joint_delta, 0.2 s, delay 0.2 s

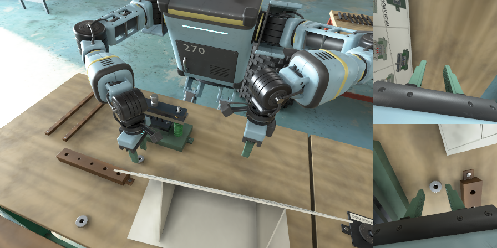R joints 115 16 -99 74 91 -81 -32, 576 -72 46, 0 0 -100, 100 0 0, 46. L joints 134 49 -108 107 99 -82 -35, 494 250 132, 0 0 -100, -100 0 0, 38. Torso joints 405. Base. Camera 931 205 617, -67 -22 -71, -35 94 4

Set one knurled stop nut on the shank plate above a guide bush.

R494500498498494507499500 L501500500500501500500500 B500500500
